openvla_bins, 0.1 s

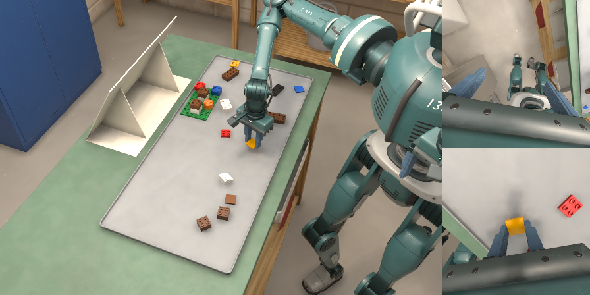R 102 -21 1438, 0 68 74, -75 -49 45, 31. L 395 84 848, 0 67 74, -56 -61 56, 110. Base. Camera 1089, 0 -67 -74

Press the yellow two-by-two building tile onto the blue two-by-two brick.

121 114 137 128 125 124 1 128 128 128 128 128 128 255 128 128 128
